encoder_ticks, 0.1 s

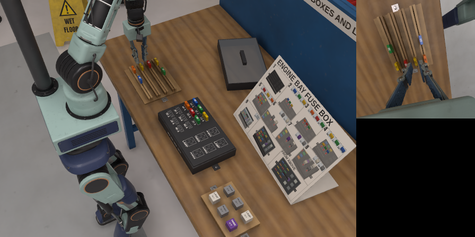R joints -13 33 34 124 -35 32 -17, 319 265 90, 0 0 -100, -100 -1 0, 22. Torso joints 430. Base. Camera -72 -873 1156, 28 56 -78, 89 -45 -1
1901,2424,2439,3464,1645,2414,1859,22,430,0,0,2048

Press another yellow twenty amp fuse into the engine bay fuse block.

1894,2431,2431,3465,1637,2403,1867,22,430,0,0,2048
